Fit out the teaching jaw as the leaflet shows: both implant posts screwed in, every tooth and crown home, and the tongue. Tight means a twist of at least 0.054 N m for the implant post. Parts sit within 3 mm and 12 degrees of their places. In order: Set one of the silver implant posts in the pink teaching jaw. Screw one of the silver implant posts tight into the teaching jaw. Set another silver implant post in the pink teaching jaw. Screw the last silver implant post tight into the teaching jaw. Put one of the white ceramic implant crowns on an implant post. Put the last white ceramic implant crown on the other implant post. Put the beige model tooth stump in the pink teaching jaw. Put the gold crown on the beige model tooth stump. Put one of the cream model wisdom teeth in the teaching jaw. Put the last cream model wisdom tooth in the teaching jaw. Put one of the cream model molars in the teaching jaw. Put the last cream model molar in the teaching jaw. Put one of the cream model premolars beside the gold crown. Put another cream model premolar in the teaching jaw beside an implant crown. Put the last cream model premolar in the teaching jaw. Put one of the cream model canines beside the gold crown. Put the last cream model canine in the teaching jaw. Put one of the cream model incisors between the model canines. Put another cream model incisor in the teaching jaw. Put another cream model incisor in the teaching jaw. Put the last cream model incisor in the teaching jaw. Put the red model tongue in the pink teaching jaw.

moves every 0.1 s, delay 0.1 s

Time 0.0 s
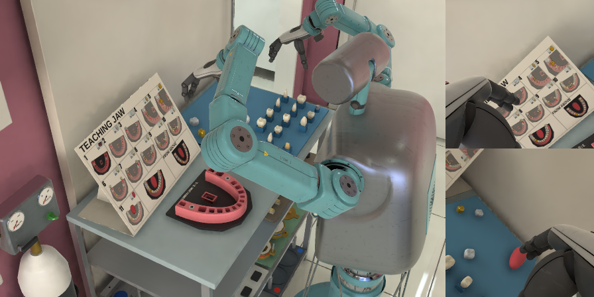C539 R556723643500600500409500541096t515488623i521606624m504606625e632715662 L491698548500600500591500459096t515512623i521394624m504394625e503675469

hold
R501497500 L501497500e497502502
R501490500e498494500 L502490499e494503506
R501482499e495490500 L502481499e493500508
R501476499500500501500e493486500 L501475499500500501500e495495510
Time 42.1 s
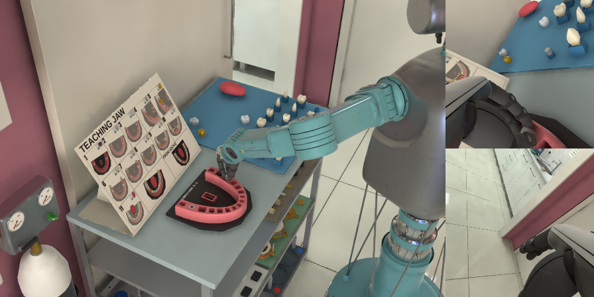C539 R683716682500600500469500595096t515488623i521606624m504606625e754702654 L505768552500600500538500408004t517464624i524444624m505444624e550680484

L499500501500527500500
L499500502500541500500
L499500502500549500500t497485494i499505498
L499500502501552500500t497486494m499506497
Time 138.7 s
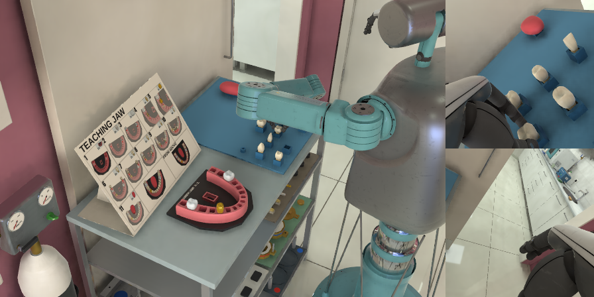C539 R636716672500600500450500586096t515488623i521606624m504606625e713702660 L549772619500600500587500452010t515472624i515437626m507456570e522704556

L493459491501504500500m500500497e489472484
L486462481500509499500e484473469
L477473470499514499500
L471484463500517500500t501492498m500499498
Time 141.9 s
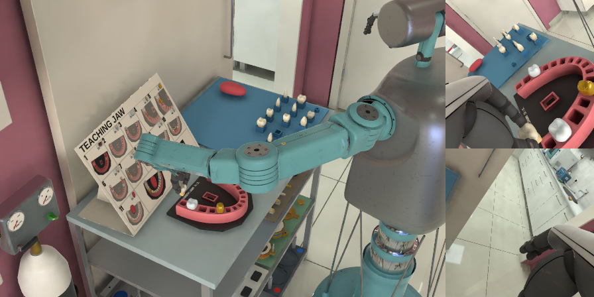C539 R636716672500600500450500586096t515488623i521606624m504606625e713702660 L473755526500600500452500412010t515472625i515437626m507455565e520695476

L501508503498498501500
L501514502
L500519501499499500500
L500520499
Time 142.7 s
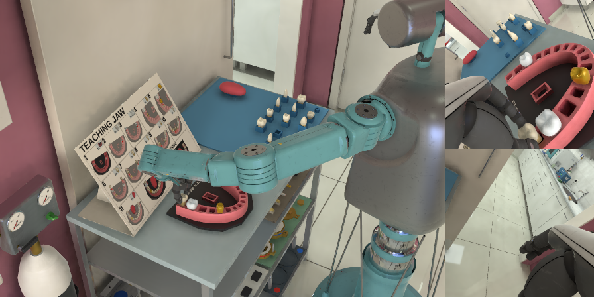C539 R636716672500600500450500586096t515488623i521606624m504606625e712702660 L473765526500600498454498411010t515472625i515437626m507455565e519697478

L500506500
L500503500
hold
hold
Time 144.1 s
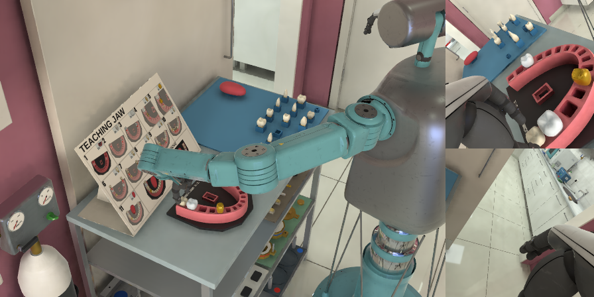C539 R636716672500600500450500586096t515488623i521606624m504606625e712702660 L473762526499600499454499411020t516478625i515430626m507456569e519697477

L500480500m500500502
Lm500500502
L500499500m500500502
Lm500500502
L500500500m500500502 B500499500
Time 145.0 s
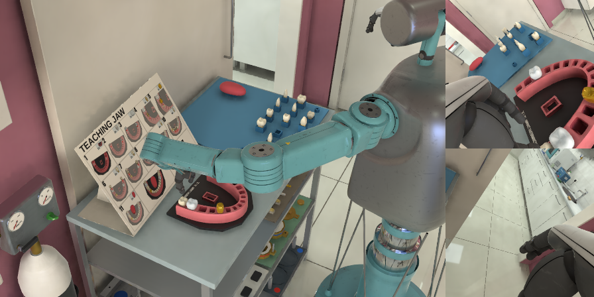C539 R640715676500600500450500586096t515488623i521606624m504606625e716702663 L477756529501600500455500411019t516477624i515429626m506456574e523696479

B501447503
B501451503
B500462502
B500477501
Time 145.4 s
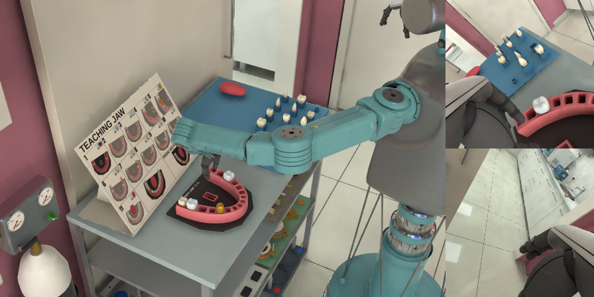C539 R656716691500600500449500586096t515488623i521606624m504606625e731702678 L494755544500600499455499411019t516477624i515429626m506456574e540696492

hold
hold
hold
hold
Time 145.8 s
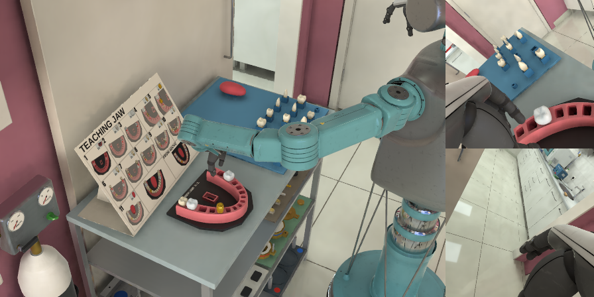C539 R658716693500600500449500586096t515488623i521606624m504606625e735702683 L496755545500600499455500410019t516477624i515429626m506456574e545696496

hold
hold
hold
hold
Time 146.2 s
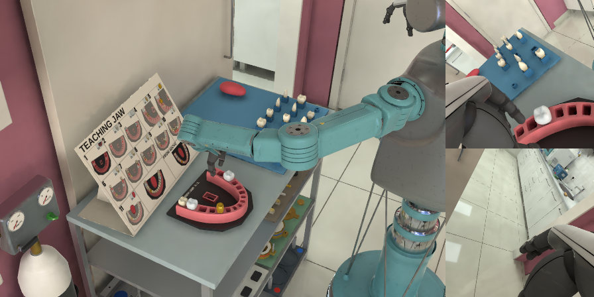C539 R658716693500600500449500586096t515488623i521606624m504606625e735702682 L497755546500600499455500411019t516477624i515429626m506456574e545696496

hold
L507500509500496500500t499504500i500496499
L515500518500492500500
L524499527500487500500i500497500
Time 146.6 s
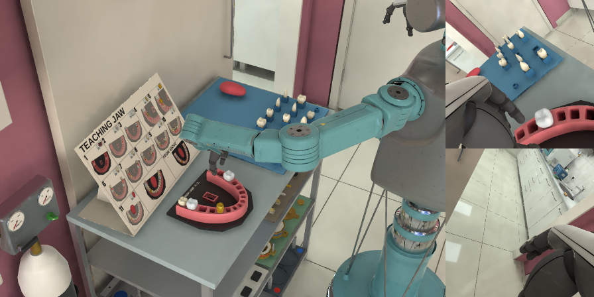C539 R658716693500600500449500586096t515488623i521606624m504606625e735702682 L499755548501600499459499409022t515479624i515427625m506456574e545696495

L529499534500484500500
L532500539501483500500
L533500540501482500500
L534500540501482500500
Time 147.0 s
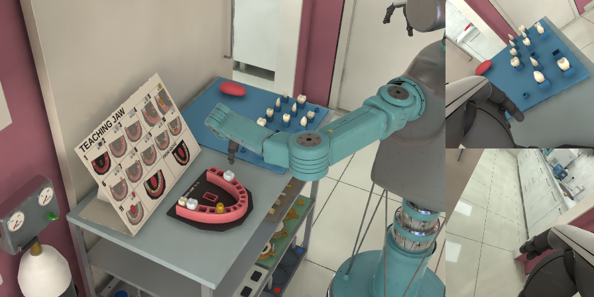C539 R658716693500600500449500586096t515488623i521606624m504606625e735702682 L511755562500600499480499402025t515481624i515425626m506456574e550697488

L534500541501482500500
L534500541501481500500
L534500541501481500500
L534499540501482499500
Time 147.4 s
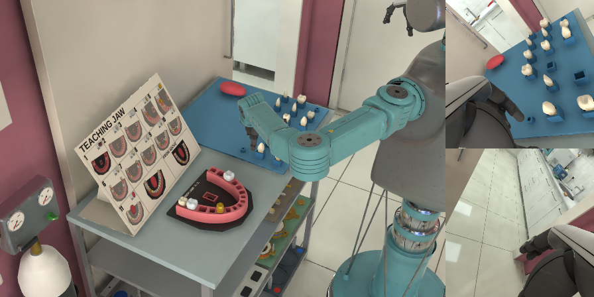C539 R658716693500600500449500586096t515488623i521606624m504606625e735702682 L526755579500600499507499400025t515481624i515425626m506456574e550697488

L534499540501482499500
L533500540500481500500e477495535
L533500541501481500500e475492544
L533499541501481500500e475493552
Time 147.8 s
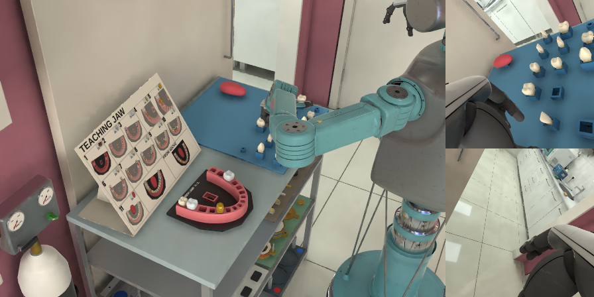C539 R658716693500600500449500586096t515488623i521606624m504606625e735702682 L541755596500600499533499405025t515481624i515425626m506456574e543696499

L533500540500481500500
L533500541500481500500
L533500541501481500500
L534500541501481500500
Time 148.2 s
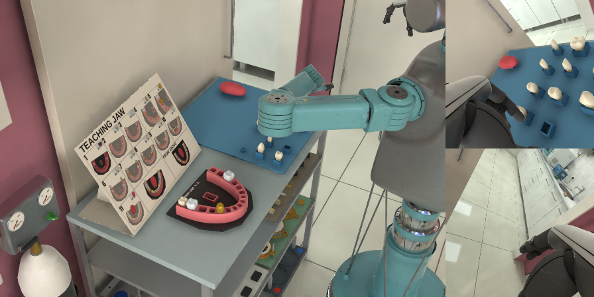C539 R658716693500600500449500586096t515488623i521606624m504606625e735702683 L555755612500600499557499418025t515481624i515425626m506456574e534694525

L534500540500481500500e505501579
L534501540500482500500e514501578
L533503539500482500500e521505572
L531510537500484500500e525511563
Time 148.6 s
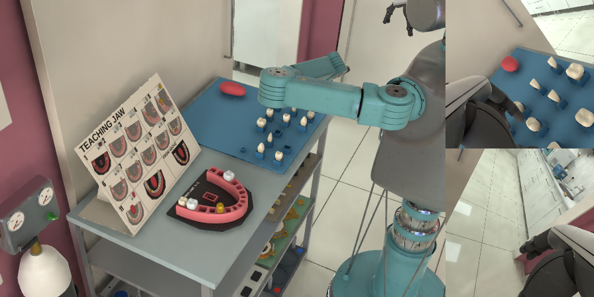C539 R659716693500600500449500586096t515488623i521606624m504606625e735702682 L569755629500600500577500436025t515481624i515425626m506456574e536694557

L527517532500486500500e526515552
L518523520500491500500e519518532
L508523509501496500500e511514515
L502514503501499500500e504507505
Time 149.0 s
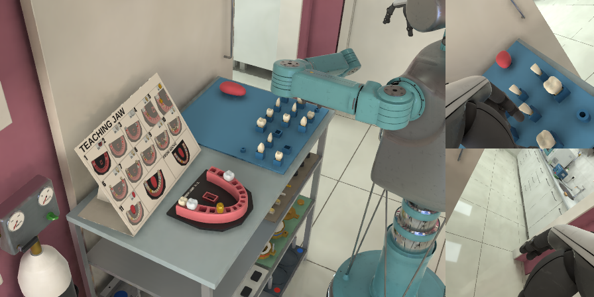C539 R659716694500600500449500586096t515488623i521606624m504606625e735702682 L579763640500600499587499450025t515481624i515425626m506456574e547700579

hold
hold
hold
hold
hold
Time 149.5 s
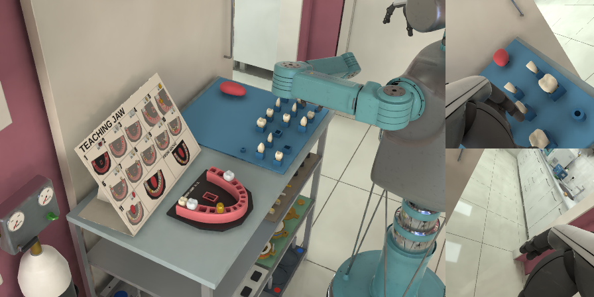C539 R658716693500600500449500586096t515488623i521606624m504606625e735702683 L580765640500600500587500451025t515481624i515425626m506456574e548702580

L499507500500499501500t500495501i500506500
L499514499
L499517499t500495500i500506500
L500516500t500494500i500506500
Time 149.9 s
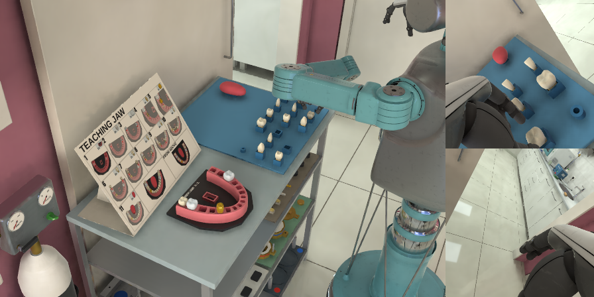C539 R658716693500600500449500586096t515488623i521606624m504606625e735702682 L579769640499600500587500451019t515477625i515430626m506456574e548704580

L500511500t500494500i500506500
L500506500t500495500i500506500
Lt500495500i500507500
Lt500497499i500504499
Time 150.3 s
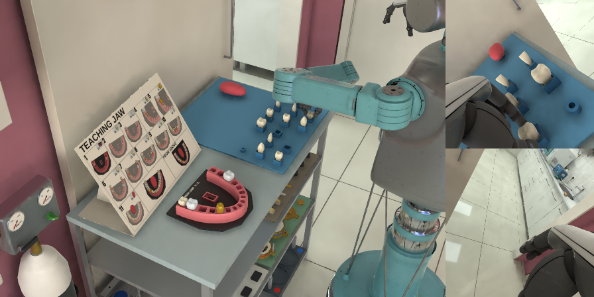C539 R659716693500600500449500586096t515488623i521606624m504606625e735702682 L579773640499600500587501452011t515472625i515436626m506456574e549707580

Lt501493498i501506498m500500498
Lm500500497
Lt500491498i501508498m500500497
Lm500500497
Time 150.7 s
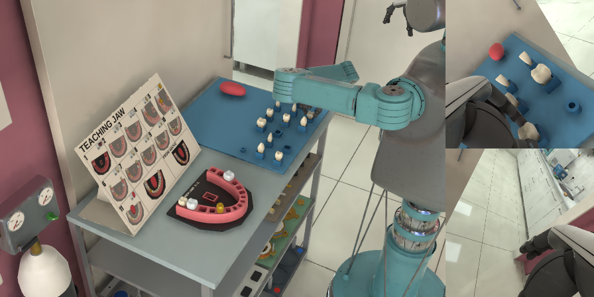C539 R658716693500600500449500586096t515488623i521606624m504606625e735702682 L579773640499600500587501451010t515472624i515437626m506456572e549707580

L500499500
L500490500t501492498m500500497
L500477499
L496464496500498500500m500500497e494478495
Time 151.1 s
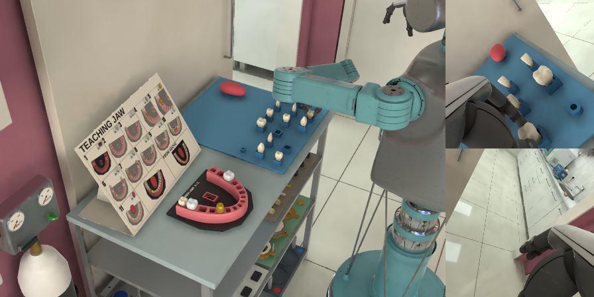C539 R658716693500600500449500586096t515488623i521606624m504606625e735702682 L579770640499600500587501451010t515471624i515437626m507456569e548706580

L489459490500494500500e492474491
L479466480500489500500
L470478471500484500500e485482475
L465489467500482500500e486480472
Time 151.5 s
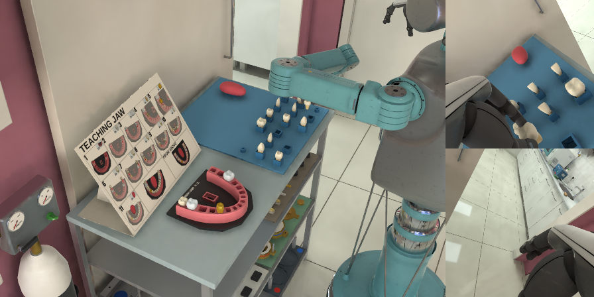C539 R659716693500600500449500586096t515488623i521606624m504606625e735702682 L573755634500600501592501462010t515471624i515437626m507456566e545697576

L465495466499481500500e488477472
L466498466499481500500e489484471
L465499466499481500500e488494467
L464500466500482500500e490500466
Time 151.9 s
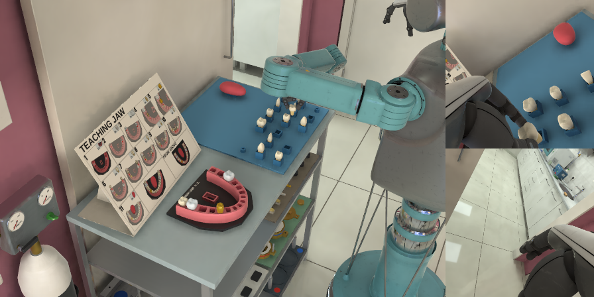C539 R659716693500600500449500586096t515488623i521606624m504606625e735702682 L558753620500600500599500488010t515471624i515437626m507456566e539690564

L465500466500482500500e491501465
L466500466499481500500e493501467
L465500466499481500500e496502469
L464500467500482500500e497502466
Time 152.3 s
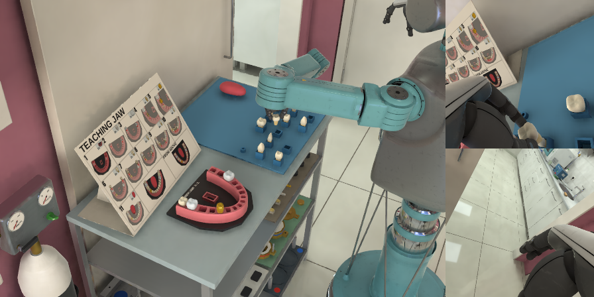C539 R659716693500600500449500586096t515488623i521606624m504606625e735702682 L542753606500600500599500515010t515471624i515437626m507456566e535690549

L465500466500482500500e499502469
L466500466499481501500e499502470
L465500467499481501500e501502473
L465500467500482500500e502502472
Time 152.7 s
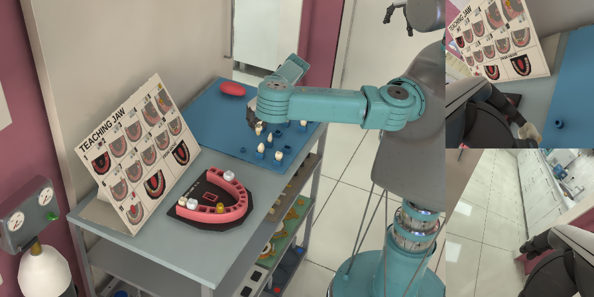C539 R658716693500600500449500586096t515488623i521606624m504606625e735702682 L527753592500600500591500541010t515471624i515437626m507456566e533691535

L465499466500482500500e503500475
L466501465500482500500
L465499467500481501500
L465500467500481501500
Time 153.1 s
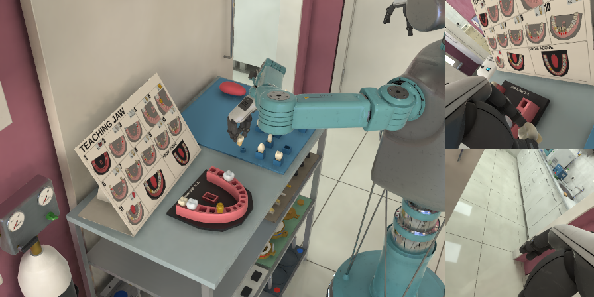C539 R658716693500600500449500586096t515488623i521606624m504606625e735702682 L512753578500600501577499564010t515471624i515437626m507456566e534691524

L466500468500482501500
L471500472499485500500
L477500477499488500500
L483502483500491501500
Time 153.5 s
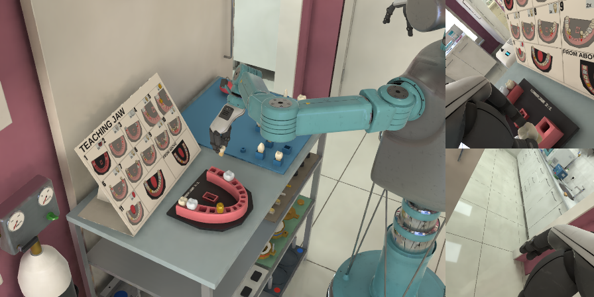C539 R658716693500600500449500586096t515488623i521606624m504606625e735702682 L498753566500600500559500581010t515471624i515437626m507456566e535693519

L487504487500493501500
L492503493
L497502498500499500500
hold
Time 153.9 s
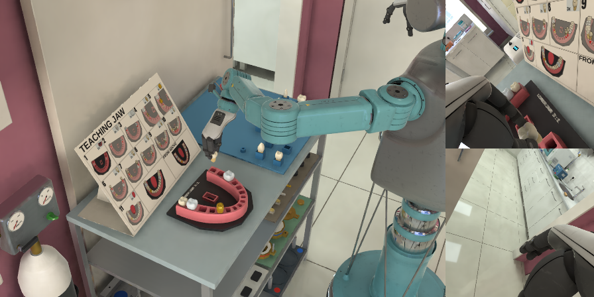C539 R658716693500600500449500586096t515488623i521606624m504606625e735702682 L494754561500600500552500585010t515471624i515437626m507456566e536693518

hold
L501503500499500501500
L501507500498499502500e498499506
L501514501498499502500
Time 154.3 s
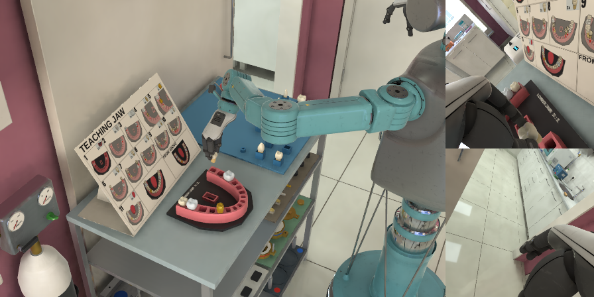C539 R658716693500600500449500586096t515488623i521606624m504606625e735702682 L494755561499600499552501586010t515471624i515437626m507456566e535694518

L500518501
L500520500
L500518499
L500515500
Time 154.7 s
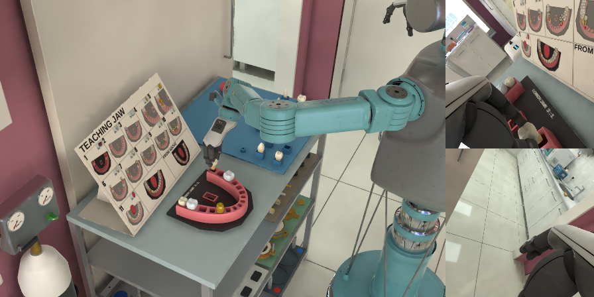C539 R658716693500600500449500586096t515488623i521606624m504606625e735702683 L494763561498600498551503586010t515471624i515437626m507456566e535695520

L500513500
L500510500
L500507500
hold
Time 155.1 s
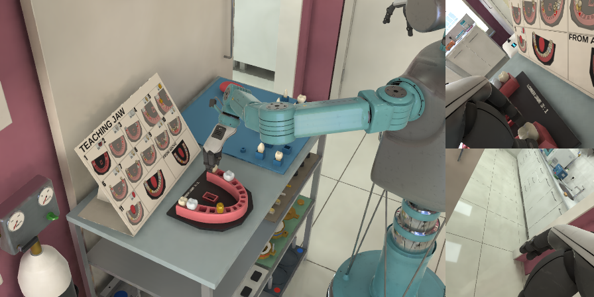C539 R658716693500600500449500586096t515488623i521606624m504606625e735702683 L494768561498600498551503586010t515471624i515437626m507456566e535697521

L500501500
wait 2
Lt500496499i501505499
L500502500t500499500i500500501
Lt500501500i500499500
Lt500502500i500498500
L500500500t500502500i500498499
